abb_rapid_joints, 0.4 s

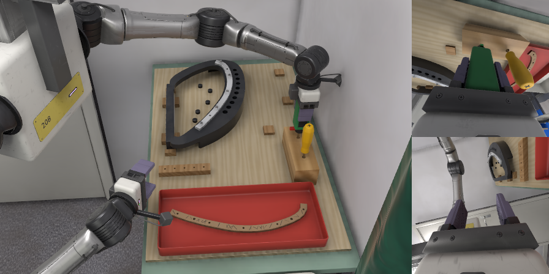R joints 15 44 -34 133 99 -43 43, 344 -69 243, 5 99 -14, -1 -14 -99, 60. L joints 75 39 -73 62 77 -91 43, 656 352 188, -1 -2 -100, 38 -92 2, 44. Torso joints 359. Base. Camera 738 -718 1084, -25 68 -69, 95 33 -2
T_ROB_R: MoveAbsJ [14.8,44.0,-33.8,132.8,99.5,-42.7,42.8], vmax, fine, tool0;
T_ROB_R: g_MoveTo 59.7;
T_ROB_L: MoveAbsJ [74.7,38.6,-72.8,61.6,77.3,-90.8,43.4], vmax, fine, tool0;
T_ROB_L: g_MoveTo 43.7;
Set_torso [359.1];
Set_base [0.0,0.0,0.0];

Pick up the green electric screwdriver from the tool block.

T_ROB_L: g_MoveTo 31.8;
Set_base [0.0,0.2,0.0];
